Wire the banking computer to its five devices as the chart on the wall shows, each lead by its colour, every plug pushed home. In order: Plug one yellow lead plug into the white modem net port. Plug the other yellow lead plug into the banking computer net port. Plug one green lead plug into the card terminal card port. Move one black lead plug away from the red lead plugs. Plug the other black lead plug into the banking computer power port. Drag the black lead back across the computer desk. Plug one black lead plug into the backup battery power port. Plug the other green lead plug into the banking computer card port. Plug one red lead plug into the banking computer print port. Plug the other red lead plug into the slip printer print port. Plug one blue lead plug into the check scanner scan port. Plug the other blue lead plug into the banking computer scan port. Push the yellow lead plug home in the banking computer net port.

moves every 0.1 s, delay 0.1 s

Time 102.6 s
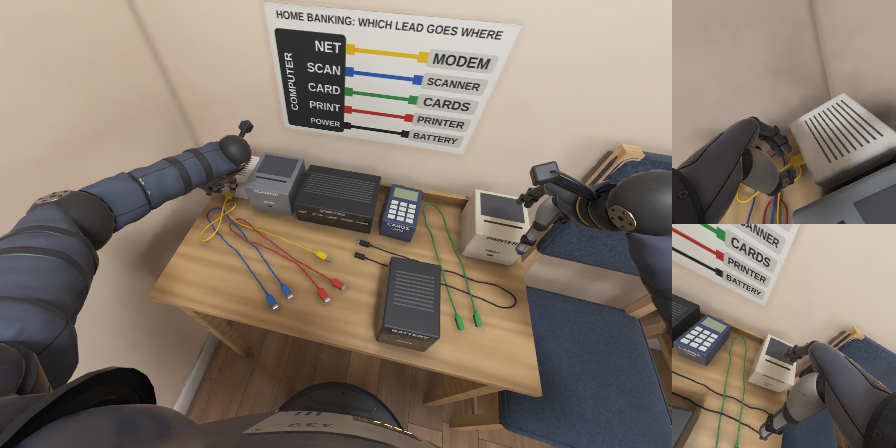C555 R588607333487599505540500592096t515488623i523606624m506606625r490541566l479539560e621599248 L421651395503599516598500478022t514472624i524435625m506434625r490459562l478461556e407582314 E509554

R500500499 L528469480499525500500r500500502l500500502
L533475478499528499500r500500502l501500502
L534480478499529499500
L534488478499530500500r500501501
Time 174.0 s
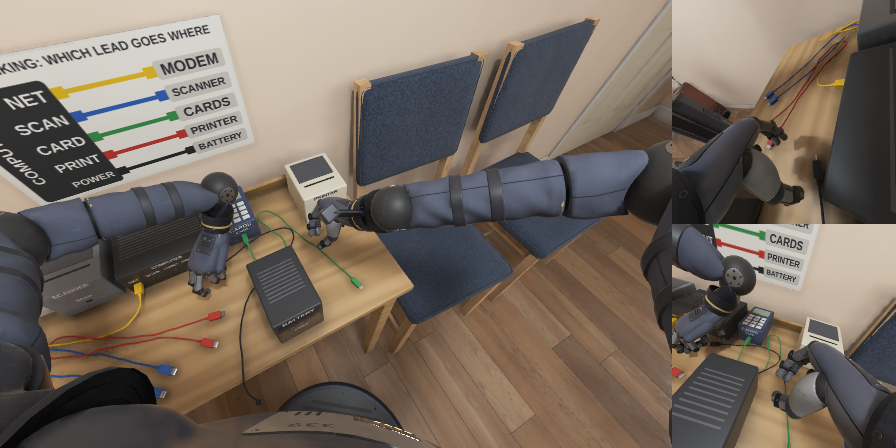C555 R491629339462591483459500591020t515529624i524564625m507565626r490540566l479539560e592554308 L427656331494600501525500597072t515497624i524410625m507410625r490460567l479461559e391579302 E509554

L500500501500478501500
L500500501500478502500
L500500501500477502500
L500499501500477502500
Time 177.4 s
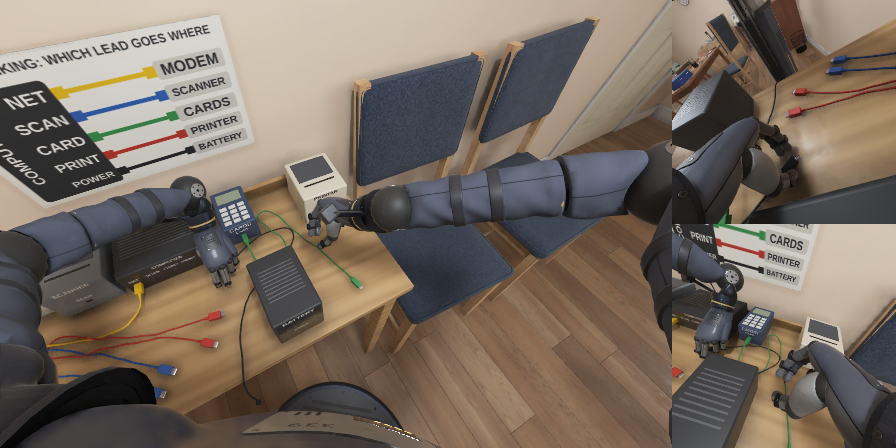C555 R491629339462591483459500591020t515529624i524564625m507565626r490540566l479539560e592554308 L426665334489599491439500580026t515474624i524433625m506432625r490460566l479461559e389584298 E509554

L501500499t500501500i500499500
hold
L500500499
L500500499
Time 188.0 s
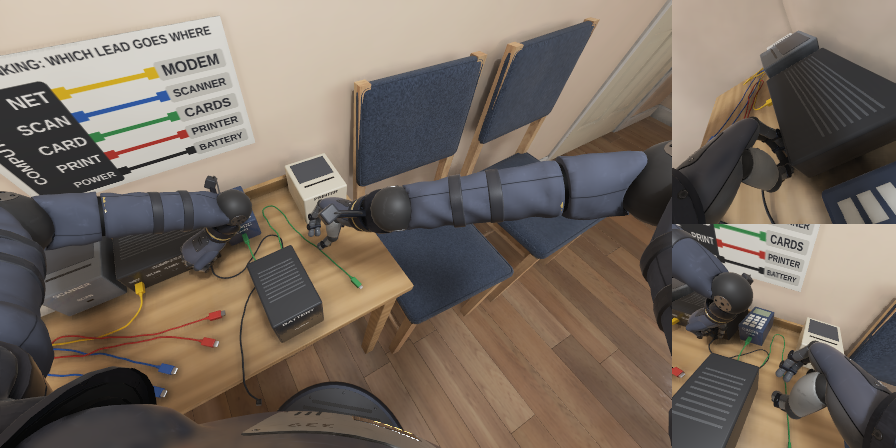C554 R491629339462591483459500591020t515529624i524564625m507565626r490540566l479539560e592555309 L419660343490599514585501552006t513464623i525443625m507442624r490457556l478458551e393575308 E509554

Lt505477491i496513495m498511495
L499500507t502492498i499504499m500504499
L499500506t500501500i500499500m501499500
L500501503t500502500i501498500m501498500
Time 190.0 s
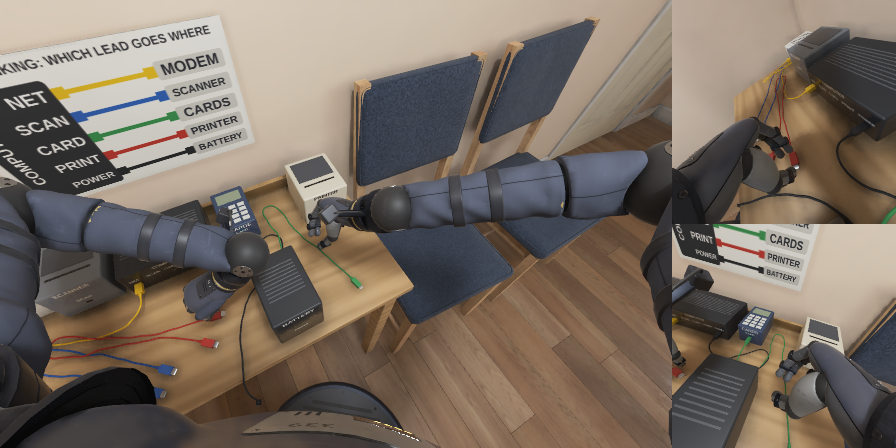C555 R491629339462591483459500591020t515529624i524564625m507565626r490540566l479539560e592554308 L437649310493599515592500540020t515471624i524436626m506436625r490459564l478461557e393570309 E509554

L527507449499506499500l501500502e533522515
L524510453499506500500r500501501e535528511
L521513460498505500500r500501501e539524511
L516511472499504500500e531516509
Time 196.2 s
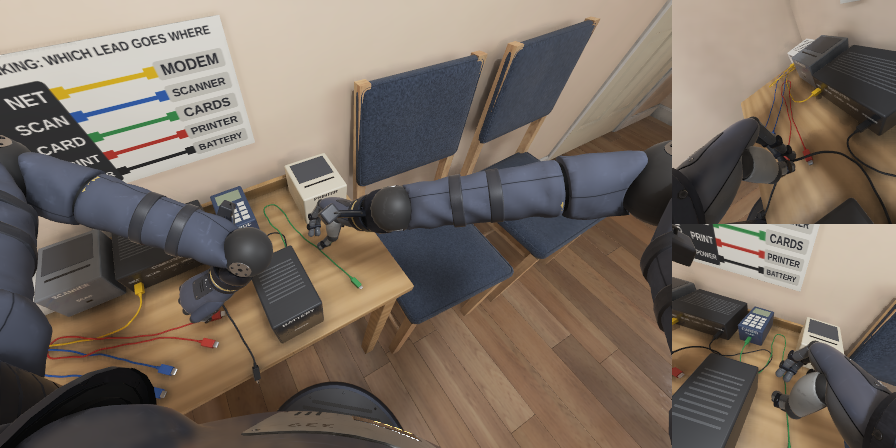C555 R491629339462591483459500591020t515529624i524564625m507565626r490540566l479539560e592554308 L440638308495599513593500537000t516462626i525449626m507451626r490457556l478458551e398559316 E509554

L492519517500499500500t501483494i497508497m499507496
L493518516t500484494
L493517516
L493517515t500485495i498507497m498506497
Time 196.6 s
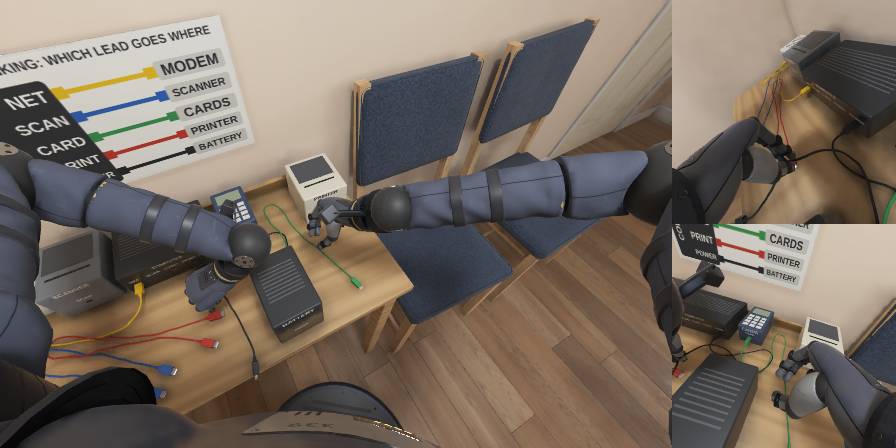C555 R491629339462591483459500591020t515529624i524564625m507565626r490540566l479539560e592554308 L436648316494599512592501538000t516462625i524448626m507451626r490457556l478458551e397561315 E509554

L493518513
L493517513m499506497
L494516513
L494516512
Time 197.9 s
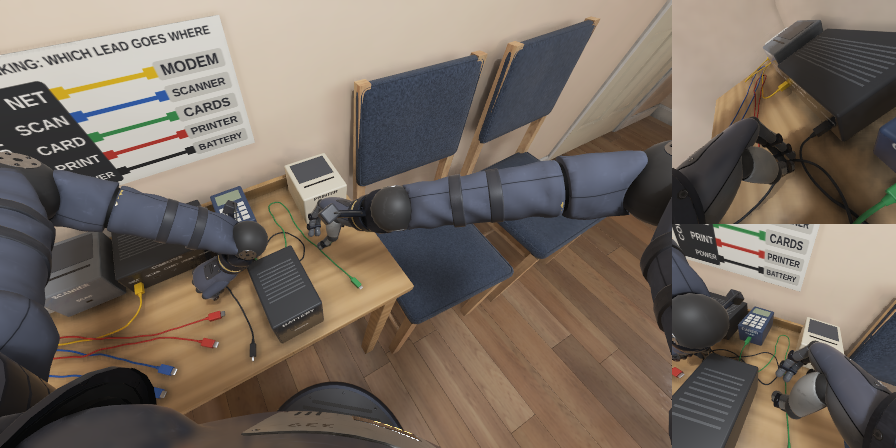C555 R491629339462591483459500591020t515529624i524564625m507565626r490540566l479539560e592554308 L431661327494599513592500539000t516461625i525448626m507451626r490457556l478458551e399566315 E509554

L500501499t500498498i499498500m500495499r500501504l501502502
L500502498t499508499i500490499m500485500r500502508l500501504
L500502498t499512500i500486500m500484500r500501506l500502505
L500503498t499513500i499487499m500485500r500501503
L500503498t500507500i499493500m500494500r500500502l500500502
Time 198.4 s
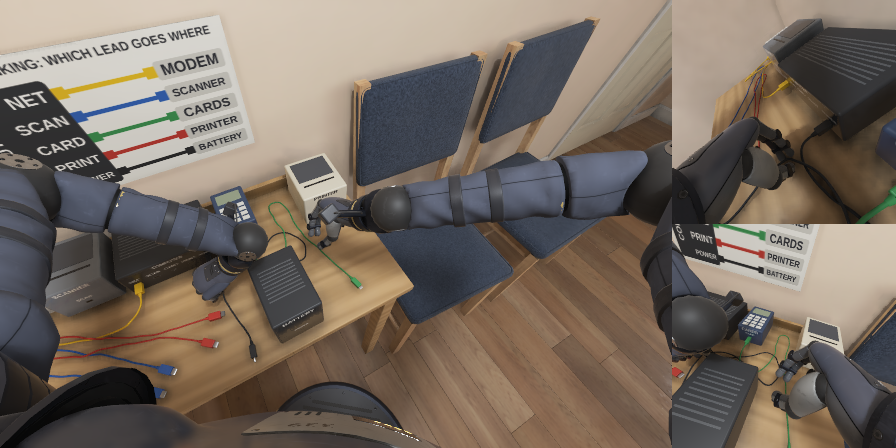C555 R491629339462591483459500591020t515529624i524564625m507565626r490540566l479539560e592554308 L431662326494599513592500539013t515467624i524440625m507439625r490459563l478460555e399567315 E509554

L500503498t500502500r500500502l500500502
L500502498r500500502
L500499498i500501500l501500502
L500495497r500501501
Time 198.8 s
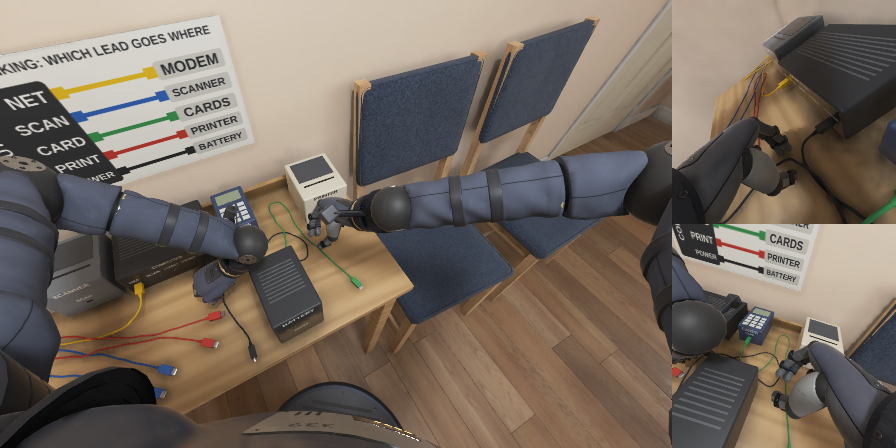C555 R491629339462591483459500591020t515529624i524564625m507565626r490540566l479539560e592554308 L431663326494599513592500539026t515474625i523432625m507433625r490459565l478461558e399567315 E509554

L500487495
L500479492l500500501
L501477489500496500500
L502479487500491500500
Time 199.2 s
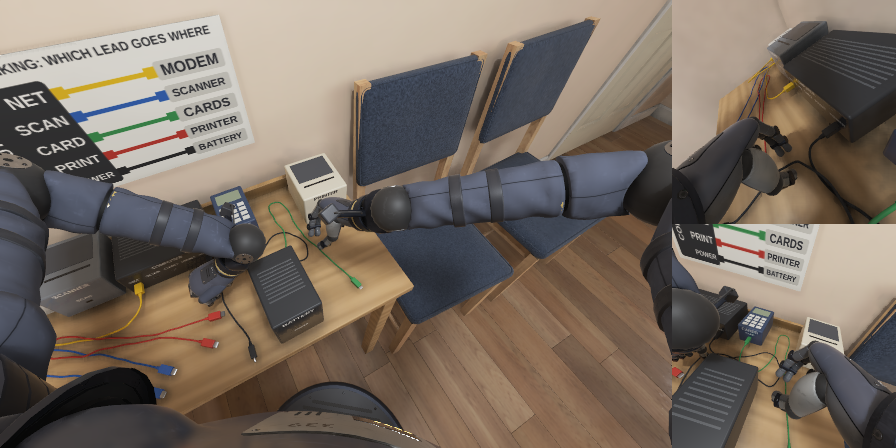C555 R491629339462591483459500591020t515529624i524564625m507565626r490540566l479539560e592554308 L431658323494599513592500539025t515474625i523433625m507433625r490460566l479460559e397565314 E509554

L504485488500484500500
L505491489500478500500
L506495491500474500500
L506497492499472500500
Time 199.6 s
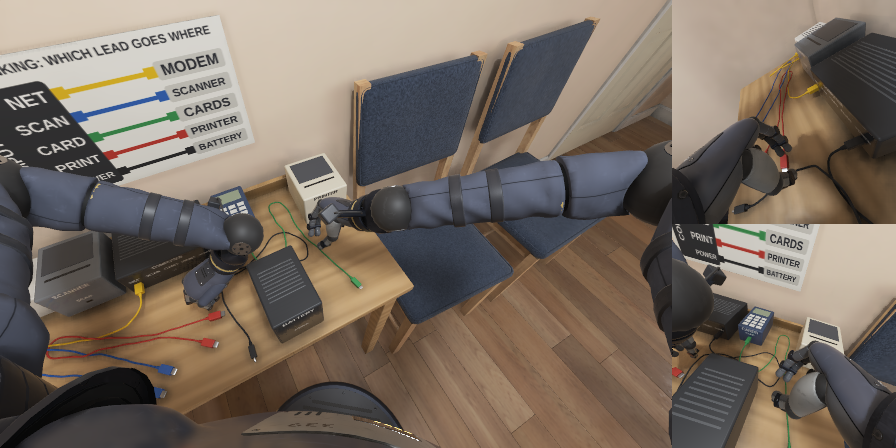C555 R491629339462591483459500591020t515529624i524564625m507565626r490540566l479539560e592554308 L432651319492599512583500555025t515474625i523434625m507433625r490460566l479461560e394563312 E509554

L506498492499472500500
L506499492500472500500
L506499492500472500500
L506499493500472499500
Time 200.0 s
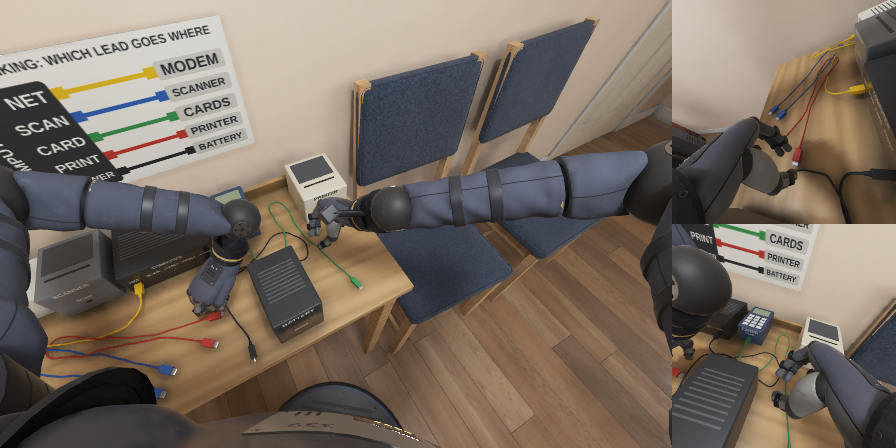C555 R491629339462591483459500591020t515529624i524564625m507565626r490540566l479539560e592554308 L435650315488599507553500585025t515474625i523434625m507433625r490460566l479461560e392565310 E509554

L506500492500472499500
L505500492500472500500
L505500493500472500500e489496490
L506500492500472500500
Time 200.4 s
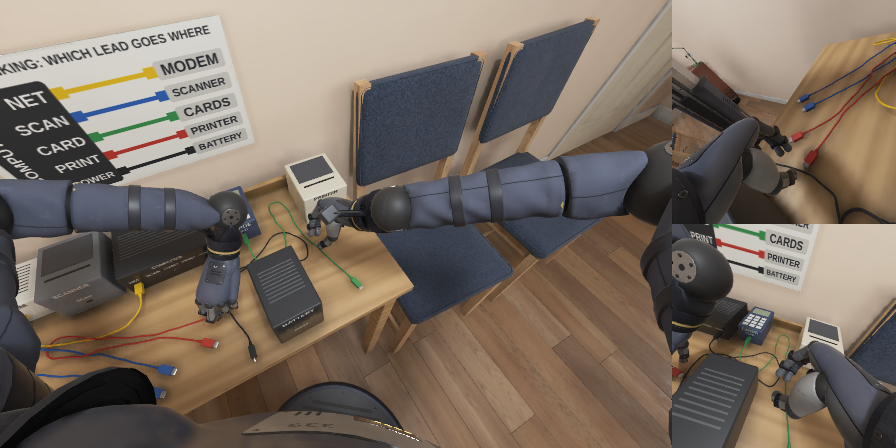C555 R491629339462591483459500591020t515529624i524564625m507565626r490540566l479539560e592554308 L437649311486599501512500599025t515474625i523434625m507433625r490460566l479461560e388566306 E509554

L506499492500472500500
L505500492500472499500
L505500493501472499500
L505500492500472500500
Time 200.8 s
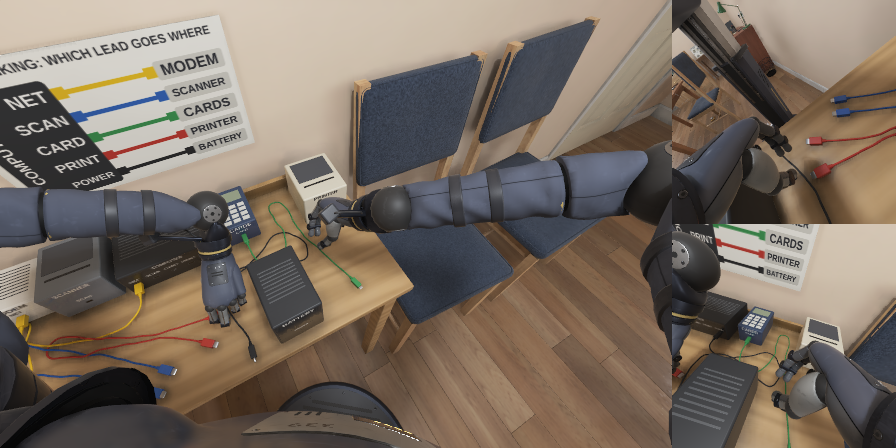C555 R491629339462591483459500591020t515529624i524564625m507565626r490540566l479539560e592554308 L440649307487599495464500593025t515474625i523434625m507433625r490460566l479461560e382564300 E509554

L505500492500472500500
L506500492500472500500
L505501492500472499500
L505502492501472499500
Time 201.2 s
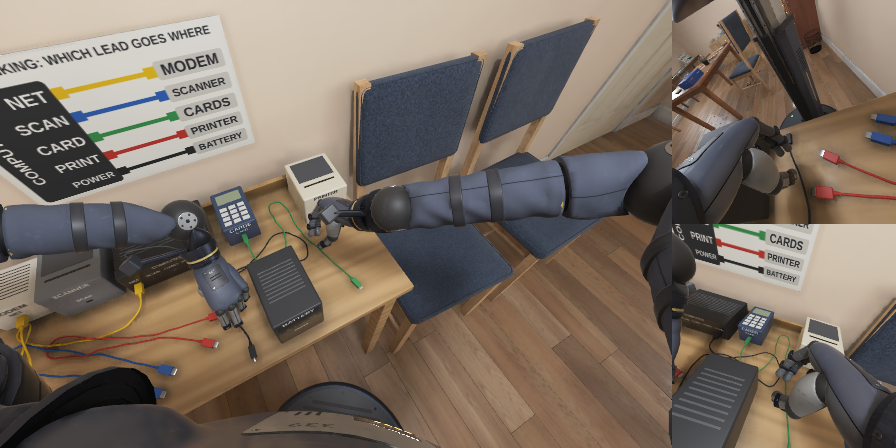C555 R491629339462591483459500591020t515529624i524564625m507565626r490540566l479539560e592554308 L443649303490599489428500569025t515474625i523434625m507433625r490460566l479461560e376563291 E509554

L505503492501472500500
L505504492500472500500
L505505492500471500500
L505505491500472500500
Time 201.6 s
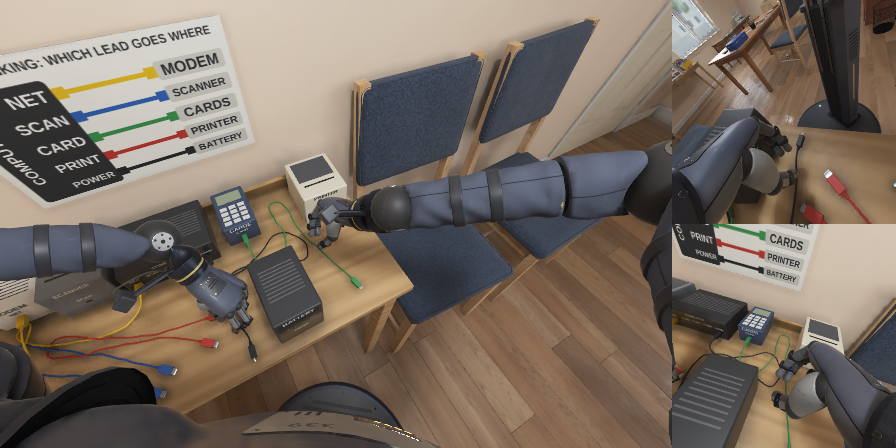C555 R491629339462591483459500591020t515529624i524564625m507565626r490540566l479539560e592554308 L445651300495599487405500532025t515474625i523434625m507433625r490460566l479461560e371561281 E509554

L505505492500474499500
L504505493501477499500
L503503495501483500500
L502502496500490500500
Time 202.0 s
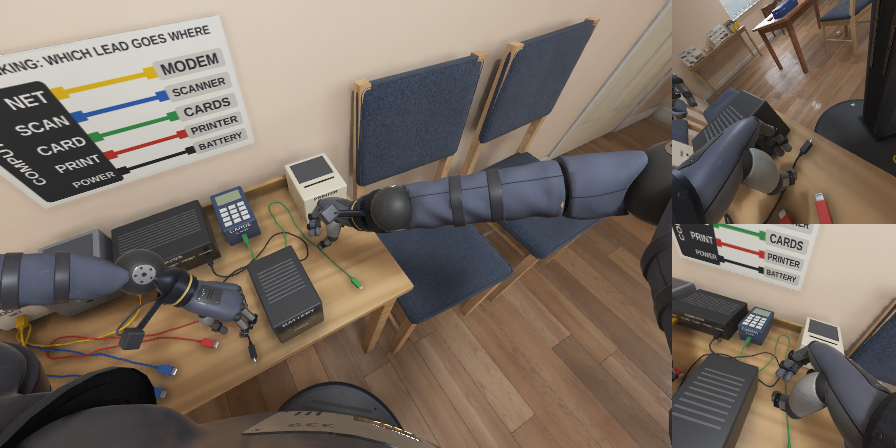C555 R491629339462591483459500591020t515529624i524564625m507565626r490540566l479539560e592554308 L447653297501599486400500493025t515474625i523434625m507433625r490460566l479461560e368558274 E509554

L501501498500496500500
L500500500500499500500
hold
L500500500
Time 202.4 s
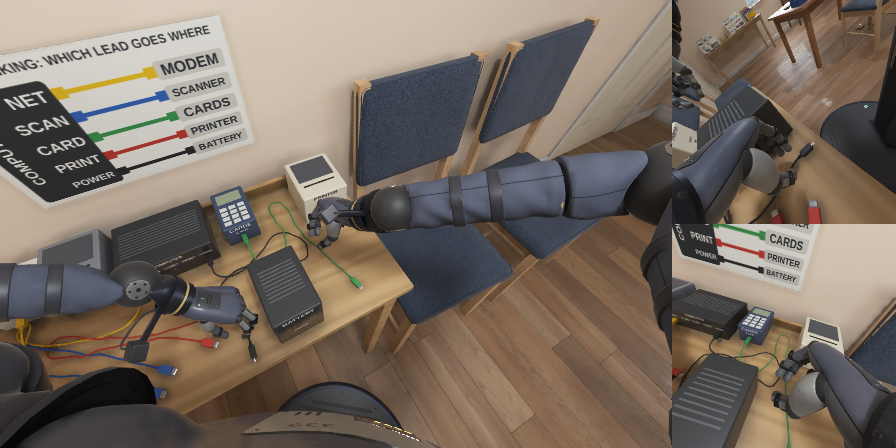C555 R491629339462591483459500591020t515529624i524564625m507565626r490540566l479539560e592554308 L448654296502599486401500483025t515474625i523434625m507433625r490460566l479461560e367558272 E509554

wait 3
Le499503495
hold
Le500505495
hold
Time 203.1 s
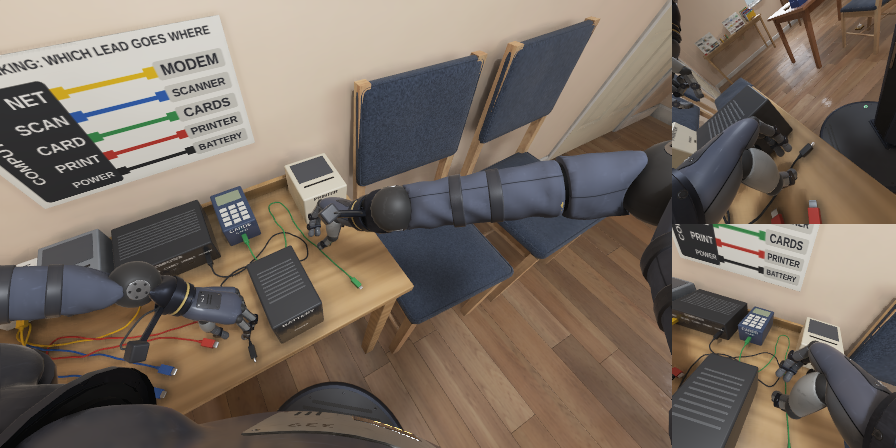C555 R491629339462591483459500591020t515529624i524564625m507565626r490540566l479539560e592554308 L448654295502599486401500483025t515474625i523434625m507433625r490460566l479461560e367559271 E509554

Le500504496
hold
Le500504496
hold
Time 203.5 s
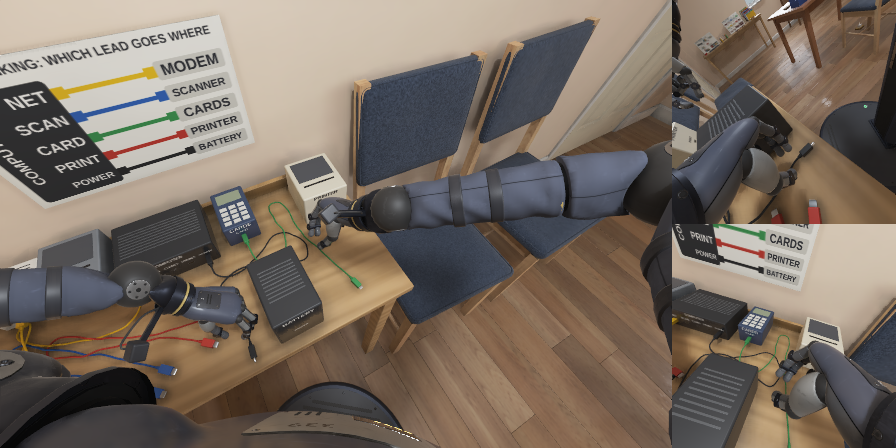C555 R491629339462591483459500591020t515529624i524564625m507565626r490540566l479539560e592554308 L448654296502599486401500483025t515474625i523434625m507433625r490460566l479461560e367560269 E509554

Le499505494
hold
Le500505495
Le500506493
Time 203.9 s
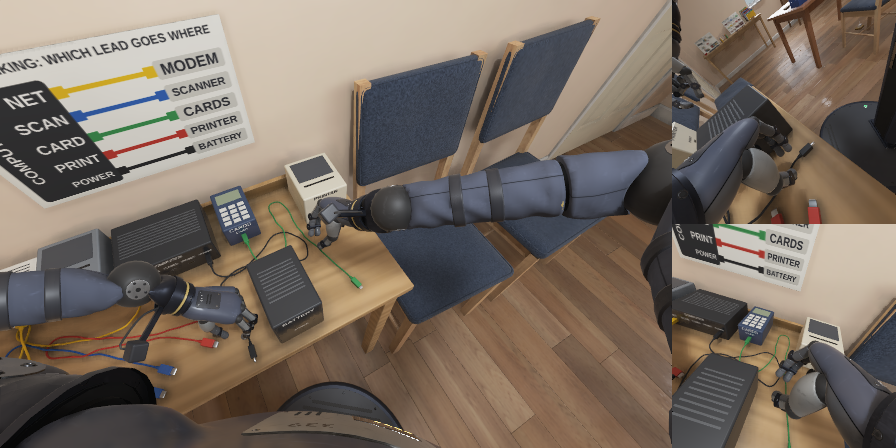C555 R491629339462591483459500591020t515529624i524564625m507565626r490540566l479539560e592554308 L448654296502599486401500483025t515474625i523434625m507433625r490460566l479461560e367562267 E509554

Le499506492
Le499507491
hold
Le500508491
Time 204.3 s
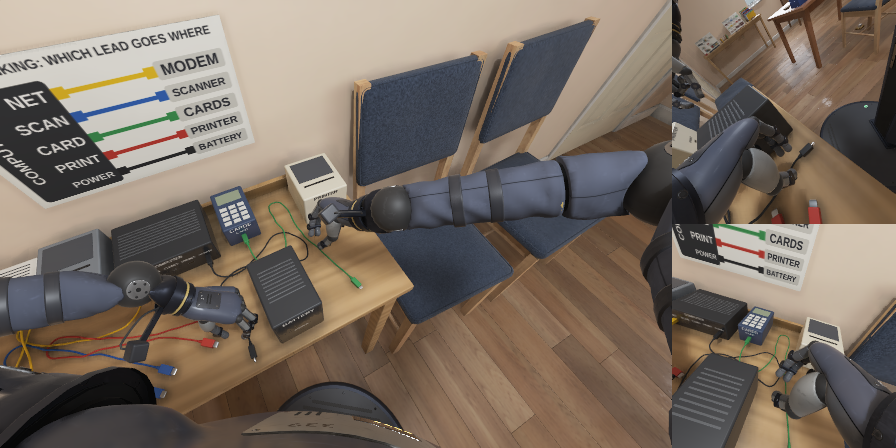C555 R491629339462591483459500591020t515529624i524564625m507565626r490540566l479539560e592554308 L448654296502599486401500483025t515474625i523434625m507433625r490460566l479461560e366565264 E509554

Le501512488
Le501513486
Le502515485
Le503517483
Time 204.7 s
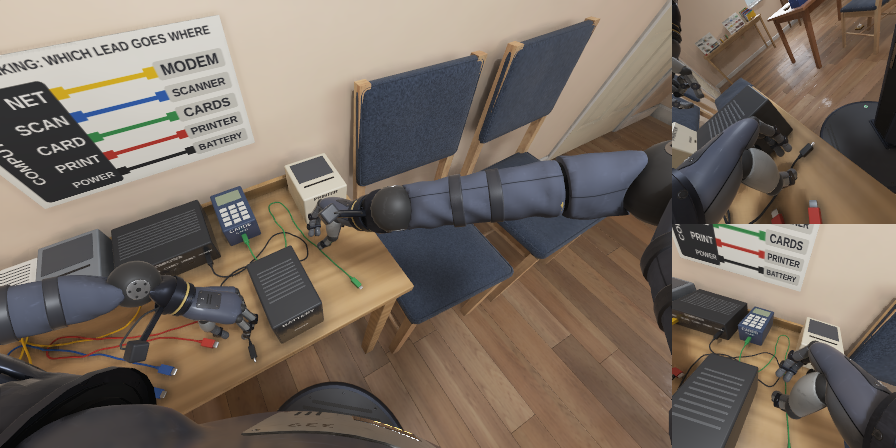C555 R491629339462591483459500591020t515529624i524564625m507565626r490540566l479539560e592554308 L448654296502599486401500483025t515474625i523434625m507433625r490460566l479461560e367569259 E509554

Le505521480
Le508525477
Le511528475
Le514530474
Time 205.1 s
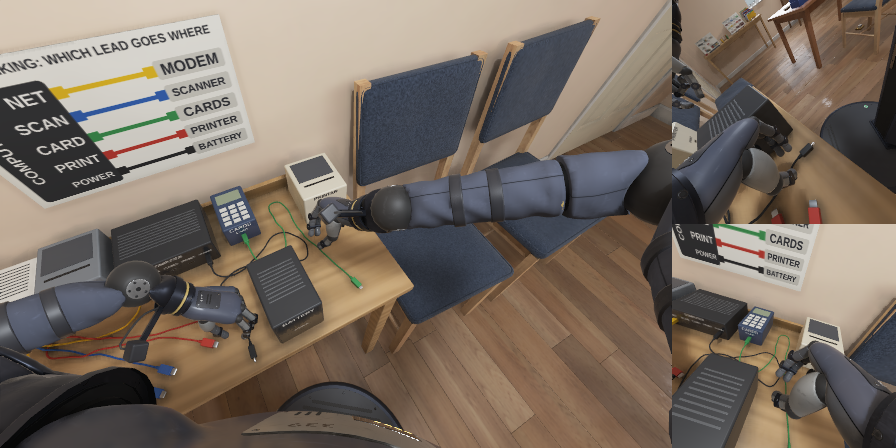C555 R491629339462591483459500591020t515529624i524564625m507565626r490540566l479539560e592554308 L448653296503599486401500483025t515474625i523434625m507433625r490460566l479461560e369578250 E509554

Le517531475
Le519530477
L502503498500498500500
L504506496500495500500
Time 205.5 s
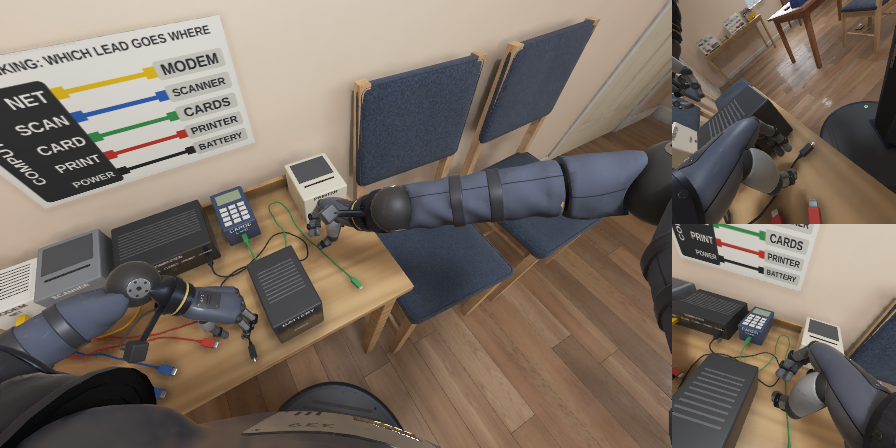C555 R491629339462591483459500591020t515529624i524564625m507565626r490540566l479539560e592554308 L448654296503599486401500483025t515474625i523434625m507433625r490460566l479461560e376592239 E509554

L507510493500491501500
L509514490500487501500
L510516489500487500500
L509516491500488500500
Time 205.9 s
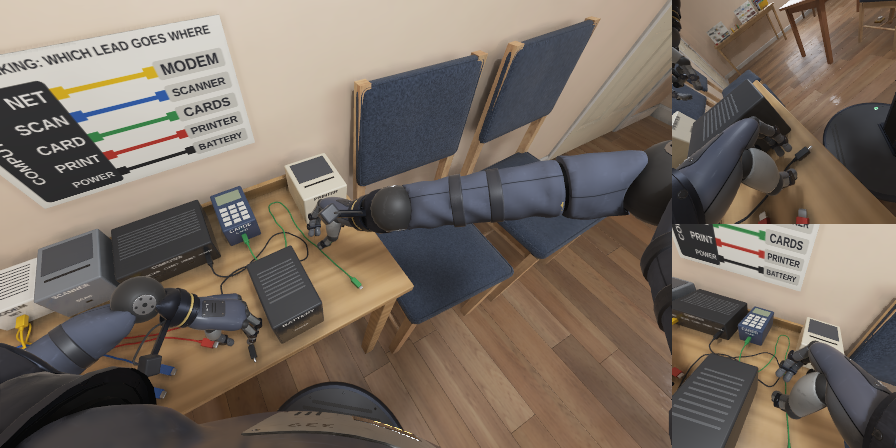C555 R491629339462591483459500591020t515529624i524564625m507565626r490540566l479539560e592554308 L451658293504599486405500470025t515474625i523434625m507433625r490460566l479461560e380595232 E509554

L507514494500492500500
L504511495500496500500
L502508498
L501505499
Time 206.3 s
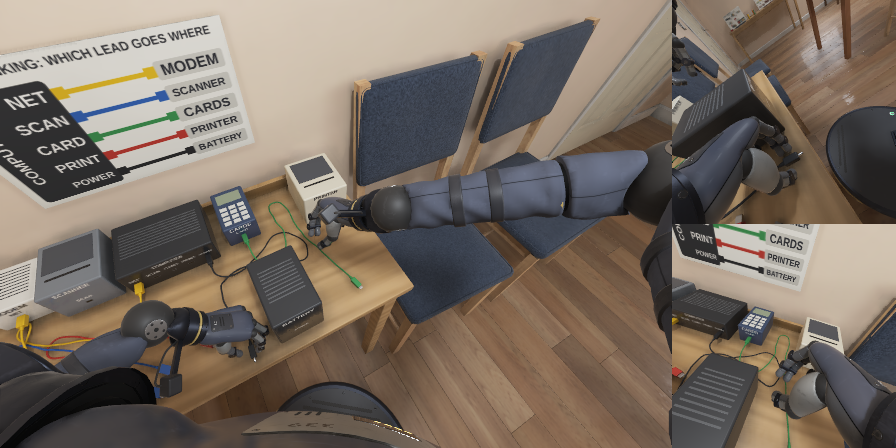C555 R491629339462591483459500591020t515529624i524564625m507565626r490540566l479539560e592554308 L454664290506599487409500458025t515474625i523434625m507433625r490460566l479461560e385598225 E509554

hold
hold
L501501500t500495500i500504500m500504500
L502501501t500494500i500505500m500505500
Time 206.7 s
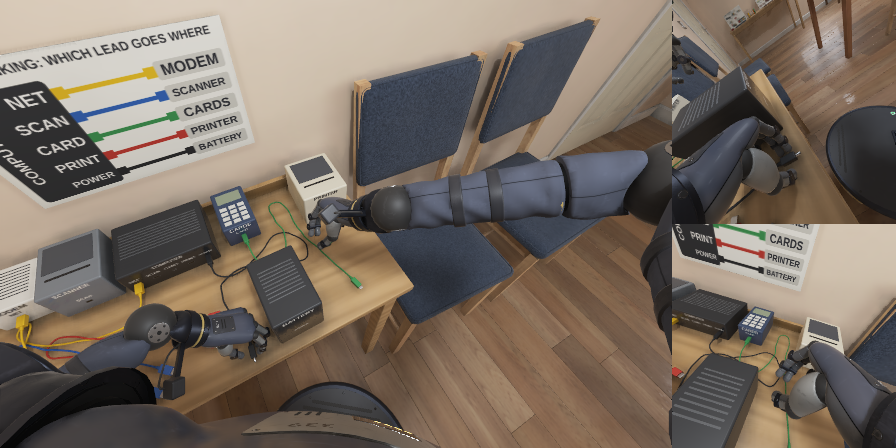C555 R491629339462591483459500591020t515529624i524564625m507565626r490540566l479539560e592554308 L454666290506599487409500458025t515473625i523434625m507433625r490460566l479461560e385599225 E509554

L502500501t500494500i500505500m500505500
L501500501t500494500i500505500m500505500
Lt500495500i500505500m500505500
Lt500494500i500505500m500505500
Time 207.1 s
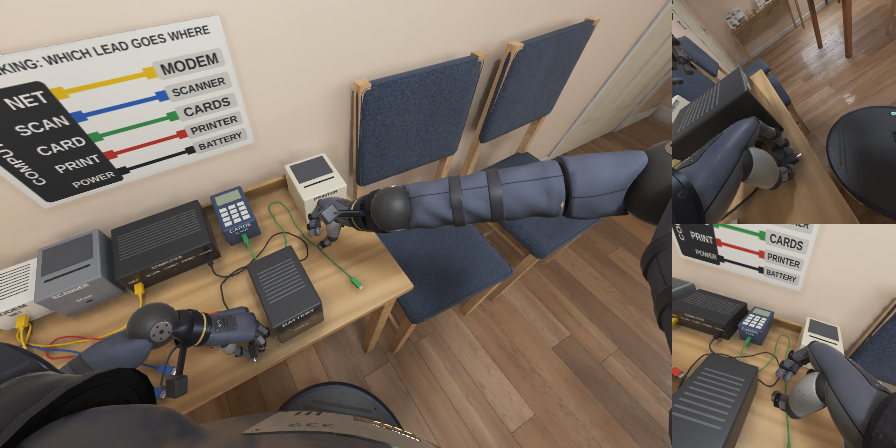C555 R491629339462591483459500591020t515529624i524564625m507565626r490540566l479539560e592554308 L455666290506599487409500458011t515466625i524440626m507439625r490460566l479461560e386600225 E509554

Lt500497499i500502500m500501500
L500500500t502485494i499507497m499506497r500500499l500500499
L500498499t503472487i498513494m499511493r500500497l500500497
L500494499500501500500t505465482i497517492m499516491l501500497
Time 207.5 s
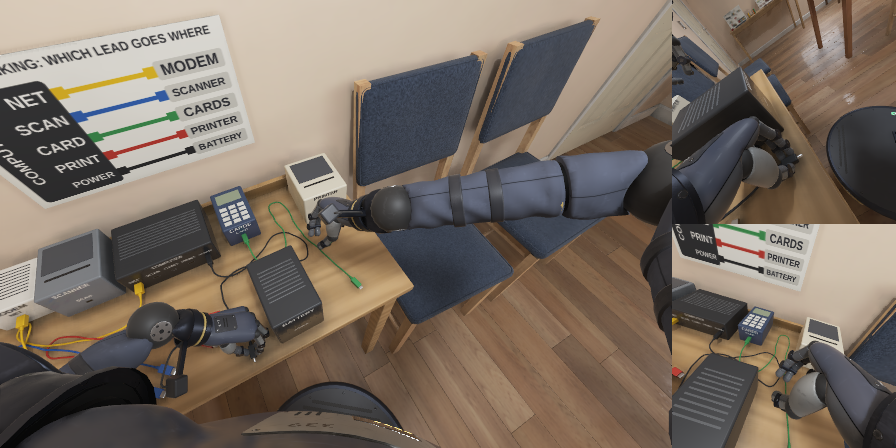C555 R491629339462591483459500591020t515529624i524564625m507565626r490540566l479539560e592554308 L455665290506599487409500458008t515464624i524441626m506441625r490460565l478461559e386600225 E509554

L500490498500502500500r500500497
L501487497500503500500t504467484i496517493m498516492r500500497l501499498
L501489497500503500500l500500498
L501492497500503500500r500500497l500500498
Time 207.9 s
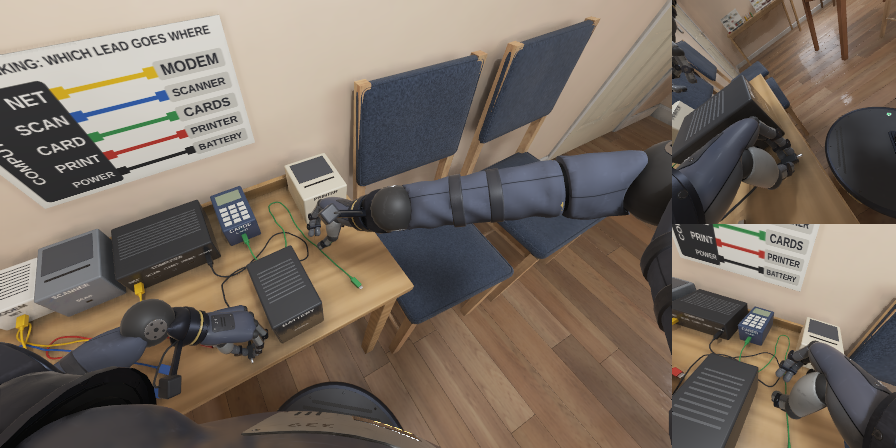C555 R491629339462591483459500591020t515529624i524564625m507565626r490540566l479539560e592554308 L455661289505599487408500461007t515463624i525442625m508441625r490460562l479460556e384598226 E509554

L500496498t505467484r500500497l500500498
hold
Lr500499498l500499498
hold
Lt505470485i496516493m498515492r500499498l500499498
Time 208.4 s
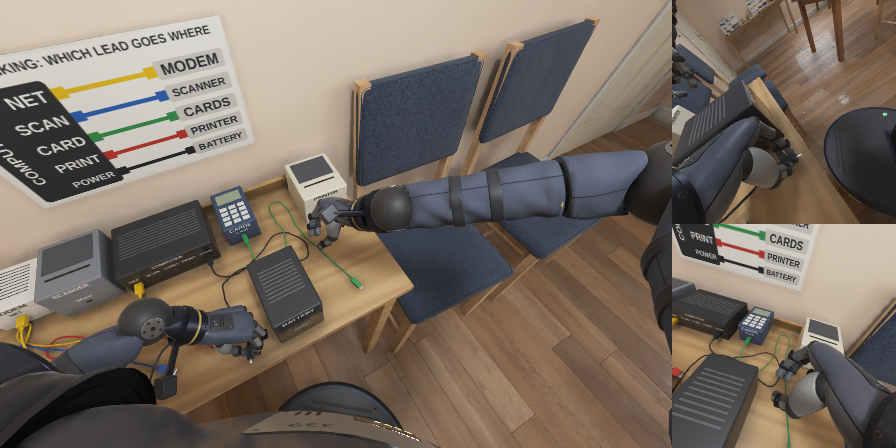C555 R491629339462591483459500591020t515529624i524564625m507565626r490540566l479539560e592554308 L455659288505599487407500463007t515463624i524442625m507441625r490460558l479459553e383597226 E509554

L501500497500502500500t505473488i497514494m498514494r499499499
L501499493500504500500t504475489m499512494l500499499
L502499487500507500500t504476490i498513495m500511495r499498499
L503499482500511500500t503477491i498513495
